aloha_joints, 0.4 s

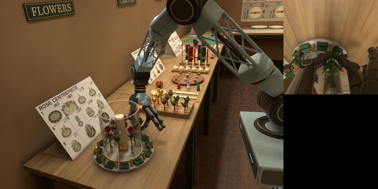R joints -8 39 -36 110 49 57 129, 642 -118 77, 0 34 -94, -99 13 4, 1, tips 0 -12 176, 30 116 164, 0 12 178, -30 118 163. Torso joints 452. Camera 377 817 692, 23 -88 -41, -97 -22 -7
[-0.135, 0.679, -0.625, 1.926, 0.861, 1.000, 2.258, 0.01, 0.000, -0.012, 0.176, 0.030, 0.116, 0.164, 0.000, 0.012, 0.178, -0.030, 0.118, 0.163, 0.452]

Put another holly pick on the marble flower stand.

[-0.136, 0.669, -0.629, 1.933, 0.860, 0.990, 2.252, 0.04, 0.000, -0.016, 0.176, 0.030, 0.116, 0.164, 0.000, 0.016, 0.178, -0.030, 0.115, 0.165, 0.453]
